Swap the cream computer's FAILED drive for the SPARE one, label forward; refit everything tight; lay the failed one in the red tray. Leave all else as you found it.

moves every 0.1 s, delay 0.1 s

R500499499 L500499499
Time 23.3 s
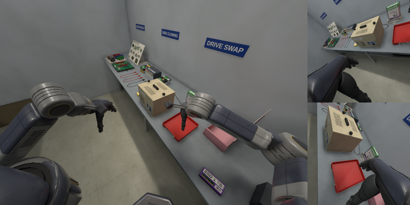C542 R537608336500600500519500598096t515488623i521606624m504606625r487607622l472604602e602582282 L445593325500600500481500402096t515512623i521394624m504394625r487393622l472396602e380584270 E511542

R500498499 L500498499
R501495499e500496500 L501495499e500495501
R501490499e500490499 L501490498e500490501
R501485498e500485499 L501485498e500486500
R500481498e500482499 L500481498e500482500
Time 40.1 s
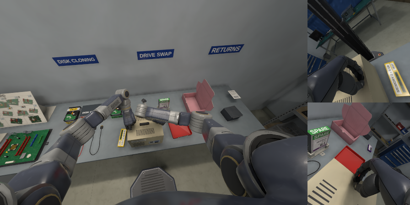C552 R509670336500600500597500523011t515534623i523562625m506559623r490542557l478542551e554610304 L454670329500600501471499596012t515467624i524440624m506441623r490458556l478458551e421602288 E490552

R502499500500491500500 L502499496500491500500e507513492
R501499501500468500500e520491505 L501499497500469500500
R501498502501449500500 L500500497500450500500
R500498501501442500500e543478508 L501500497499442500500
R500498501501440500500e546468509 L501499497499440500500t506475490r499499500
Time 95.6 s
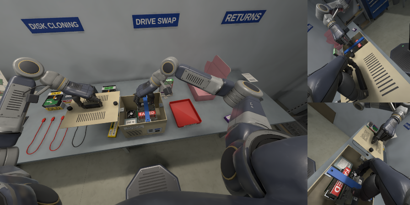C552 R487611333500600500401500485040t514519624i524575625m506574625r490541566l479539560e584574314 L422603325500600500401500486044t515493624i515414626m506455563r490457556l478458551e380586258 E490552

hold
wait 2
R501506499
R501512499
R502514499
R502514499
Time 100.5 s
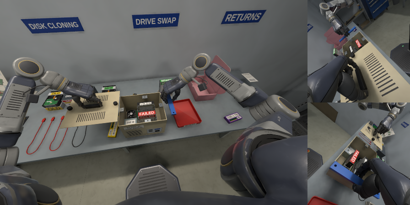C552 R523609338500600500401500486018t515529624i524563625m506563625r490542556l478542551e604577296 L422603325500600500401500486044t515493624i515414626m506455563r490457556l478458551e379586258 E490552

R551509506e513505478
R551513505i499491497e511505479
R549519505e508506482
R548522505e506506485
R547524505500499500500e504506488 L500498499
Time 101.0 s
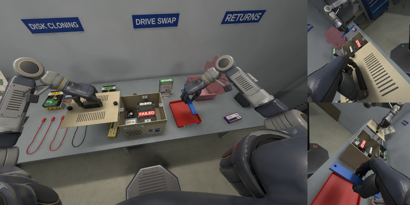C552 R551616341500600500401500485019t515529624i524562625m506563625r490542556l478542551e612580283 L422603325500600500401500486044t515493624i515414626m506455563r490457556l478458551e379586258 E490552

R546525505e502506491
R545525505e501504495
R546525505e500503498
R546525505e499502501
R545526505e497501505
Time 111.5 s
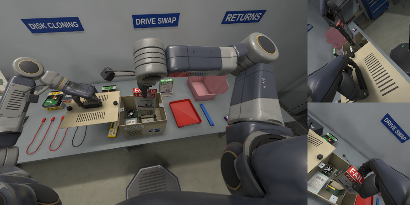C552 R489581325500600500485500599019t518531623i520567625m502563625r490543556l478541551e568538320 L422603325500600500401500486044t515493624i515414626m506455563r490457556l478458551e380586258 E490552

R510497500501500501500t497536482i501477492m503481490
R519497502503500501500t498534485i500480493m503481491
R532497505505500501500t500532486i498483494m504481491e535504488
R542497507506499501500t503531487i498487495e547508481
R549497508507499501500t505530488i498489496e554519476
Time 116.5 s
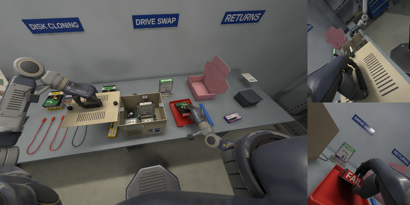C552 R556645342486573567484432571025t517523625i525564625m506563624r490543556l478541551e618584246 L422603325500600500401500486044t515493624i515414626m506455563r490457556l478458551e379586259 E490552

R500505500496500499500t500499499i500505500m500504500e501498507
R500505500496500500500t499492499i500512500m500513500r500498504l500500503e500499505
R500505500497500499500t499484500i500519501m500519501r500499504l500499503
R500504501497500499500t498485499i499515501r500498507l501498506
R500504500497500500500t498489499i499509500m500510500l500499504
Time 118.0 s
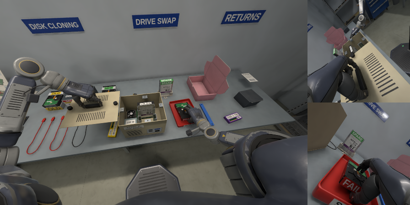C552 R556654342490588547482452586064t515507624i524586625m506586625r490541566l478540559e620579256 L422603325500600500401500486044t515493624i515414626m506455563r490457556l478458551e379586259 E490552

R501500495489500497500
R501500495489500497500
R501499496490500498500t500504500e499477521
R501492497494500499500e498481513
R500485498t500499500e500483505
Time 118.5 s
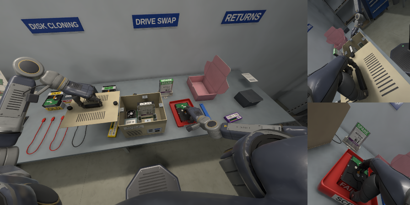C552 R557655339494596529480471593062t515509625i524586625m506587625r490541566l479539560e620566269 L422603325500600500401500486044t515493624i515414626m506455563r490457556l478458551e379586259 E490552

R500488498t500498500e503500489
Re504518477
Re502526473
Re500527473
Re498527474
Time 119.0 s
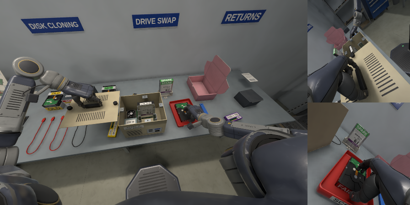C552 R557651339494596527480472594063t515508624i524586625m506587625r490541566l479539560e621569261 L422603325500600500401500486044t515493624i515414626m506455563r490457556l478458551e379586259 E490552

Re496526476
Re494525477
Re492525478
Re490525479
R501496498t500506500i500494500m500494500e491519483
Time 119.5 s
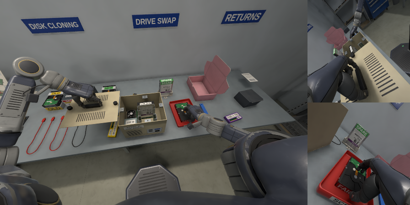C552 R557651339494596527480472594063t515508624i524586625m506587625r490541566l479539560e618583248 L422603325500600500401500486044t515493624i515414626m506455563r490457556l478458551e379586259 E490552

R501484496499500499500t500501500i500497500m500496500e500499493
R502471493498500499500t501505500i500497500m500498500r500500499l500500499e509478502
R503460489497501500500t500504500i500496500m500496500r500499500e514460505
R503453486497501500500i500495500m500495500e513449505
R502449485497501499500t500504500i500495500e510441505
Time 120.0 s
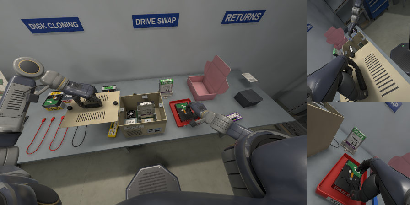C552 R558639336495597524480475595055t515512624i524582625m506582625r490540566l479539559e620578244 L422603325500600500401500486044t515493624i515414626m506455563r490457556l478458551e379586259 E490552

R500449489496501499500t500504500i500496500m500495500l500500501
R495450500495502499500t500501500i500499500m500499500
R489455513494502499500t500506500i500497500m500497500r500501498l500501499
R482468529494501499500t500499500i500500501m501500500r500501500l500501500
R477481541495501500500t500504500i500498500m500498500r500500499l500500499
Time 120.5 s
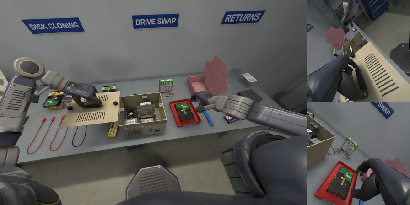C552 R556613335497599516482483597044t515517625i524576625m506576625r490540566l479539560e622545253 L422603325500600500401500486044t515493624i515414626m506455563r490457556l478458551e379586259 E490552

R474490546496501500500t500499500i501500500m500500501r500500501l500500501e486503563
R475494546497502500500i500500499m500500501e482516560
R475496545497502499500t500499500m500501500e479514555 Lt502482499
R476497546497501499500e473506551
R475497546497501499500e469502547
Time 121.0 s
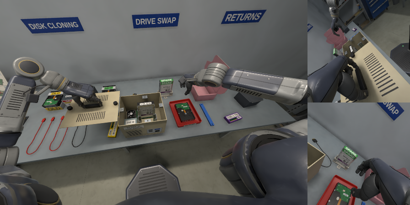C552 R542607359499600508485492599042t515518625i524575625m506576626r490540566l479539560e613544285 L422603325500600500401500486044t515493624i515414626m506455563r490457556l478458551e379586258 E490552

R475497546497501499500e466502543
R476499547497501500500m500499500e463505540
R477503545497501500500e462508536
R479512540
R482520533
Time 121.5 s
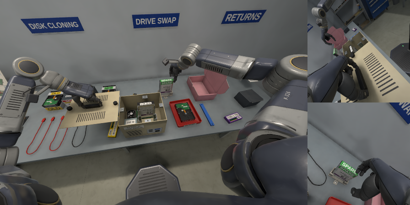C552 R529606385500600500487500599042t515518625i524576625m506575625r490540566l479539560e594546308 L422603325500600500401500486044t516493624i515414626m506455563r490457556l478458551e379586258 E490552

R488521523501501500500
R493516514
R498508505
R501502500
hold
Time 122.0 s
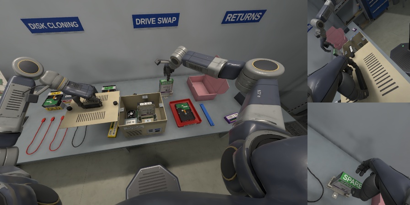C552 R522615396500600500487500599042t515518625i524576625m506575625r490540566l479539560e583553316 L422603324500600500401500486044t516493624i515414626m506455563r490457556l478458551e380586258 E490552

hold
R500507500500499500500
R500515500500498500500
R501518499e497507502
R501516499500499500500t500505500i500497501m500496500
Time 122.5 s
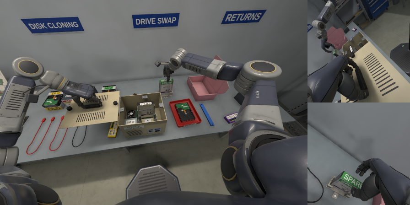C552 R522619397500600500486500599042t515518625i524576625m506575625r490540566l479539560e583556316 L422603324500600500401500486044t516493624i515414626m506455563r490457556l478458551e380586258 E490552

R501514499i500496501m500495500
R501514499t500505500i500496500m500495500
R501508499t500505500i500494500m500495500 Lt500482499
Rt500505500i500494500m500495500
Rt500505500i500495500m500495500
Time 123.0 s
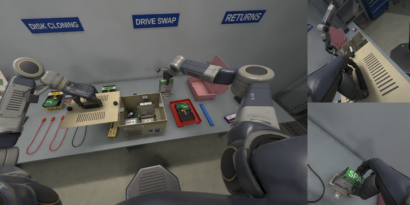C552 R522627397500600500485500599032t515523625i524571625m506569625r490540566l479539560e582559317 L422603324500600500401500486044t516493624i515414626m506455563r490457556l478458551e380586258 E490552

Rt500505500i500494500m500495500
Rt500505500i500494500m500499500
Rt500501499i500499499m500499499
Rt501512497i499495498m500495498r500500499l500500499
Rt502522492i498490496m500489495r500500497l500500497
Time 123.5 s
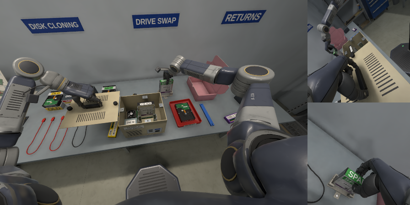C552 R522627397500600500485500599023t515527625i524565626m506566626r490540566l479539560e583559317 L422603324500600500401500486044t515493624i515414626m506455563r490457556l478458551e380586258 E490552

Rt503529489i498486495m499486494l501500497
R500498498r500500497
R500494498i498486496r500500497l501501498
R500488499l501500498
R501484499r500500497l500500498
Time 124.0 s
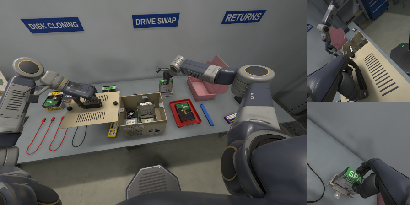C552 R522627397500600499485501599020t515530624i523565625m506565625r490540562l479540556e583559316 L422603324500600500401500486044t515493624i515414626m506455563r490457556l478458551e379586258 E490552

R501483498r500500497l500500498
R501480498
R500478499r500501497l500501498
R500477499e497487501
R500478499
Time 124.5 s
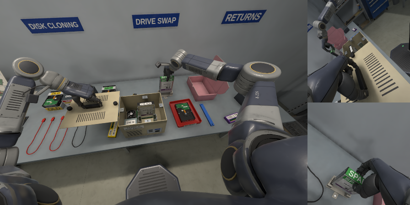C552 R522618397500600500485500599020t515530624i523565625m506565625r491540559l479540553e583555316 L422603324500600500401500486044t515493624i515414626m506455563r490457556l478458551e379586258 E490552

R500486498t502526490i499485495r499501499l500501498
R501494498
hold
Rr500501499
R500496498
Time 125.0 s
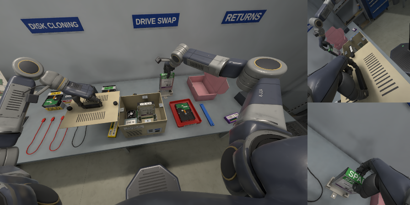C552 R522613397500600500485500599020t515530624i524565625m506565625r490542557l478542551e584552316 L422603324500600500401500486044t515493624i515414626m506455563r490457556l478458551e379586258 E490552

R500489498
R500479498
R500467498
R501458498e497483499
R501451498e495476498
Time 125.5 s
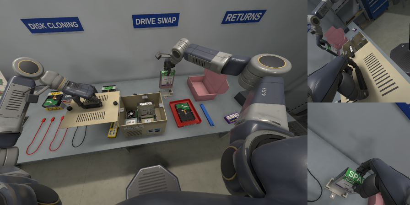C552 R522605397500600500485500599020t515530624i524565625m506565625r490542556l478542551e584549315 L422603324500600500401500486044t515493624i515414626m506455563r490457556l478458551e379586258 E490552

R499448496e494477498
R494451487
R489460475e500490497
R485475463e504504499
R482488455500500499500e506512500
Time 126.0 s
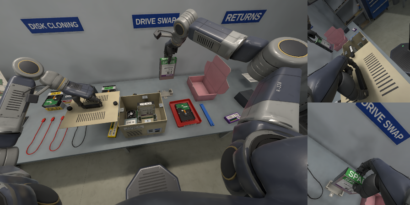C552 R519581391500600500485500599020t515530624i524565625m506565625r490542556l478542551e583538313 L422603324500600500401500486044t515493624i515414626m506455563r490457556l478458551e380586258 E490552

R480496452e504512501
R479499453500500500500e501503500
R479499453e498495500
R479499452e494501504
R478500451e490507508 Lt499482499
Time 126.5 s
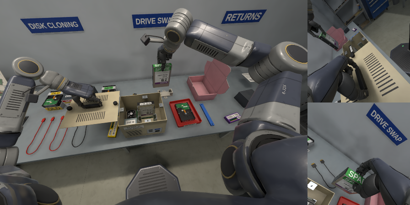C552 R508578367500600501485499599020t515530624i524565625m506565625r490542556l478542551e585540312 L422603324500600500401500486044t515493624i515414626m506455563r490457556l478458551e379586258 E490552

R478500452e486502508
R479499452e484494507
R479499452e480491507
R479499453e477490508
R481500455e474492508
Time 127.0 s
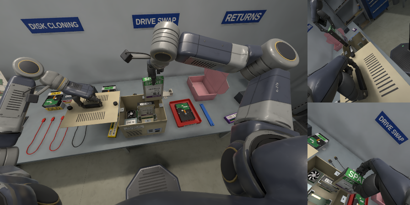C552 R496579341500600501485499599020t515530624i524565625m506565625r490542556l478542551e578540316 L422603324500600500401500486044t514493624i515414626m506455563r490457556l478458551e380586258 E490552

R485506464e478491505
R490513475e485493503 Lt502482499
R496519488500499500500e493502503
R500523495e497508503
R502522498e499510503
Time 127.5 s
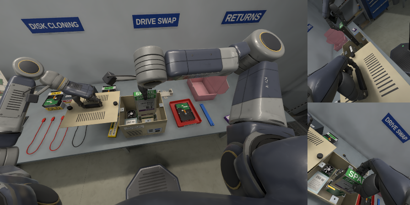C552 R488585325501600501484499599020t515530624i524565625m506565625r490542556l478542551e568537319 L422603325500600500401500486044t514493624i515414626m506455563r490457556l478458551e380586259 E490552

R501518499500500500500e499509503
R501510499e500507502
Re500502500
hold
hold
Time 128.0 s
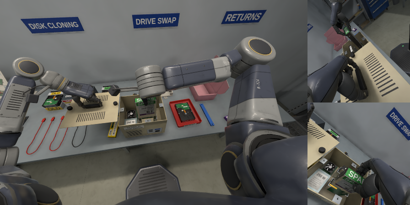C552 R488594325501600500484500599020t515530624i524565625m506565625r490542556l478542551e568540320 L422603324500600500401500486044t515493624i515414626m506455563r490457556l478458551e380586258 E490552

R502502498500501500500
R502506498500502500500
R501507498500502500500
R501506499t504526490i497485495r500501500
R502506499
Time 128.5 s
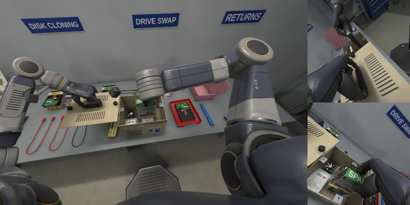C552 R488596325501600500486500599020t515530624i524565625m506565625r490542556l478542551e567541321 L422603325500600500401500486044t515493624i515414626m506455563r490457556l478458551e380586258 E490552

R502506498
R501506498
R501506499
R501503499
hold
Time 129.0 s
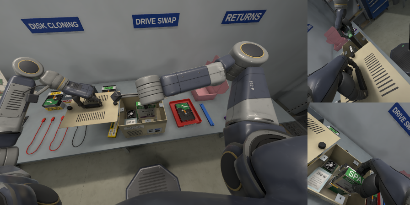C552 R488601325501600500486500599020t516530624i523565625m506565625r490543556l478542551e566544322 L422603325500600500401500486044t515493624i515414626m506455563r490457556l478458551e380586258 E490552

hold
hold
R501505499500500500500t503531487i498482493m500484493e499500500
R501513499499499500500t505538481i497478491m500481491e501506501
R501519499t505539481m499480491e501511502
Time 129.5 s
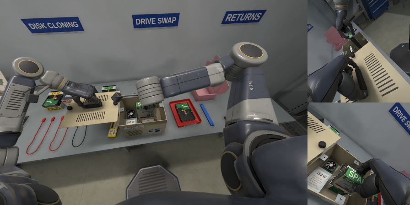C552 R489603325501600500486500599020t515530624i523565625m506565625r490543556l478542551e566544322 L422603325500600500401500486044t515493624i515414626m506455563r490457556l478458551e380586258 E490552

R502522499t505540480i497477491m498479491e499512502
R501526498e495513502
R501527498e495514502
R501524499e498515502
R502520499e498511501
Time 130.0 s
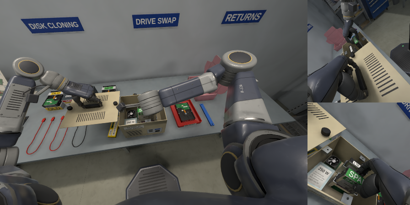C552 R489617325501600499485501599019t515530624i523564625m505564625r490543556l478542551e565551323 L422603325500600500401500486044t515493624i515414626m506455563r490457556l478458551e380586258 E490552

R502514498
R501508498
R501506499
R501506499
R502507498
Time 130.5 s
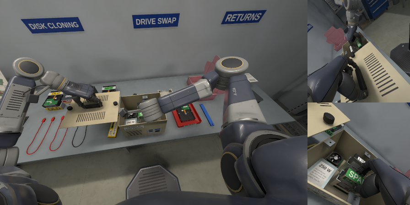C552 R489625325501600500485501599019t514530624i523564625m505564625r490543556l478542551e564556323 L422603324500600500401500486044t515493624i515414626m506455563r490457556l478458551e380586258 E490552

R502511498
R502514499499500499500
R502516498t506541479i498479492m501480490
R502516498
R502516498
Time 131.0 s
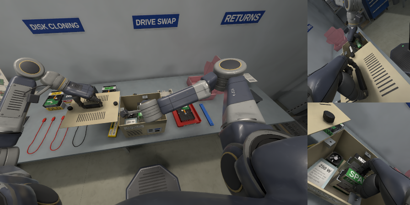C552 R488626326501600501485499599019t514529624i523564625m505563625r490543556l478542551e564557325 L422603325500600500401500486044t515493624i515414626m506455563r490457556l478458551e380586260 E490552

hold
hold
R501509497
R501503497
R501498497e500495500
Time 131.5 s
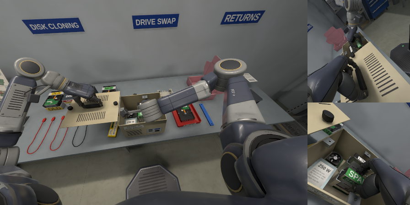C552 R488626326501600500486500599019t516529624i524563625m509563624r490543556l478542551e564557324 L422603325500600500401500486044t515493624i515414626m506455563r490457556l478458551e379586260 E490552

R501494497e500493500 Lt502482499
R500493497e500495500
hold
hold
R500494498
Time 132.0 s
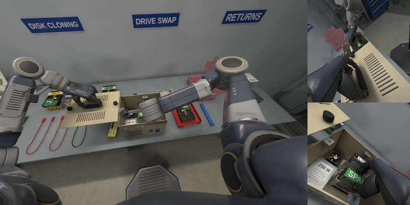C552 R489625325502600499486501599019t516529624i524564625m509563625r490543556l478542551e564555323 L422603324500600500401500486044t516493625i515414626m506455563r490457556l478458551e380586258 E490552

hold
hold
R500498498t501523493i498489497m498489496
R500500498t499500500i500499500m500499500
Rt500499500i500502500m500501500
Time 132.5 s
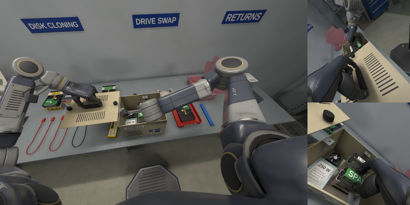C552 R489625325502600500486501599020t516529624i524564625m509563625r490543556l478542551e564556323 L422603324500600500401500486044t516493625i515414626m506455563r490457556l478458551e380586258 E490552

Rt500498500i500503500m501503500
Rt500497499i500503499m501503499
R501499499500499500500t500494500i500505500m500505500r500499502l500499501
R501490499500496500500t500496500m498504500r500500504l500498505
R502480499500493500500t499497500i499502500m497502500r500499504l500499504
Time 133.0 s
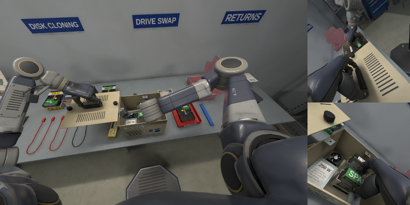C552 R489625325502600500485501599026t516526624i525567625m510567625r490543556l478542551e564556323 L422603325500600500401500486044t516493625i515414626m506455563r490457556l478458551e380586258 E490552

R503472499500491500500t499500500r500497504l501498504e516481495
R504469500500489500500t499497500i499504500m499504500r500497504l501499504e518478492
R512472502500487501500r500499504l501499504
R524478506500485501500r500501503
R538487510500483500500r500500502
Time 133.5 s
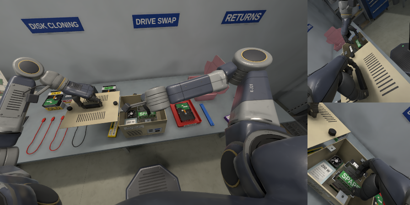C552 R491611326502600500467501594037t515521624i523573625m507573625r490540563l479539558e575547319 L422603325500600500401500486044t516493625i515414626m506455563r490457556l478458551e380586259 E490552

R548496512500483500500r500500502l500500501e566500456
R552499514500483501500m499500500e564502446
R552500514499482500500e553503444
R551501514500482500500e541506446
R551501514501482500500e531513451
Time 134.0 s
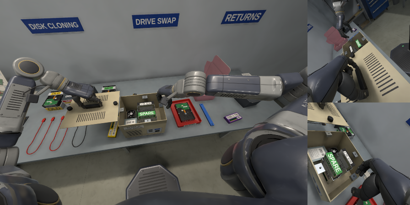C552 R515609333501600499438501579040t515519624i523574625m506574625r490540566l479539559e607546295 L422603325500600500401500486044t516493625i515414626m506455563r490457556l478458551e379586259 E490552

R552504514500482500500e525523457
R551508512500481500500e517529466 Lt499482499e500499501
R550513510500481500500e510532475
R549516508500481500500e506530481
R548519506500481500500e502526488
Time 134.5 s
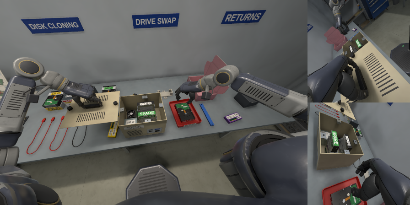C552 R543612340500600500416500554040t515519624i523574625m506574625r490540566l479539559e620559272 L422603325500600500401500486044t515493624i515414626m506455563r490457556l478458551e379586259 E490552

R547522505500481499500e499524495 Lt502482499
R546524505501481499500e497520501
R546525505501482499500e496516505
R546525504500482499500e495512510
R546524505500482500500e494509515
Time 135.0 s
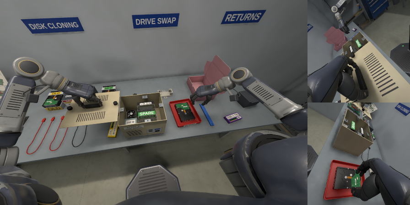C552 R569625344500600500402500522040t515519624i523574625m506574625r490540566l479539559e619572268 L422603325500600500401500486044t515493624i515414626m506455563r490457556l478458551e379586259 E490552

R545524505500482500500e492507520
R544525505500482499500e490505524
R536530504501486499500e489508523
R526533502501490499500e489511520
R514530501500494499500e489512515
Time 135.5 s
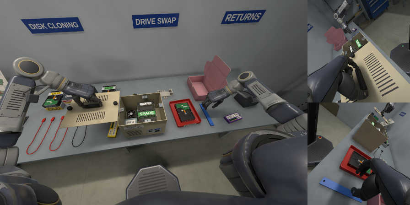C552 R592640346499600500400499490040t515519624i523574625m506574625r490540566l479539559e615576278 L422603325500600500401500486044t515493624i515414626m506455563r490457556l478458551e379586258 E490552

R505524500500498499500e492510509
R501513499e497504504
hold
hold
hold
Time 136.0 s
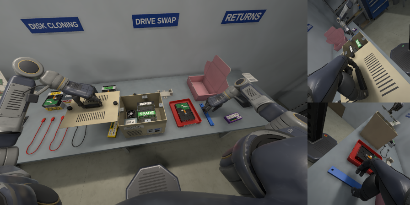C552 R596650347500600500401500485040t515519624i523574625m506574625r490540566l479539559e612580282 L422602325500600500401500486044t515493624i515414626m506455563r490457556l478458551e379586258 E490552

hold
hold
R499499499
hold
R499499499
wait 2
R499508499
